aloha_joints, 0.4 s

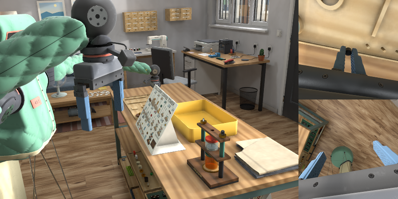R joints 147 81 -118 100 -76 116 -134, 587 -651 521, 0 0 -100, -43 -90 0, 110. L joints 84 79 -99 72 -87 76 10, 688 867 66, 0 0 -100, -29 96 0, 14. Torso joints 647. Base. Camera 707 -1216 742, -3 95 -32, 100 2 -5
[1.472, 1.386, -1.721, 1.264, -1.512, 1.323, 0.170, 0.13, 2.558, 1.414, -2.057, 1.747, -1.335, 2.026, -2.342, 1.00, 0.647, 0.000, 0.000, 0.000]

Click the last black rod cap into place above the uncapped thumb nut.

[1.525, 1.388, -1.665, 1.419, -1.560, 1.425, 0.262, 0.00, 2.557, 1.413, -2.057, 1.747, -1.335, 2.025, -2.342, 1.00, 0.647, 0.000, 0.000, 0.000]
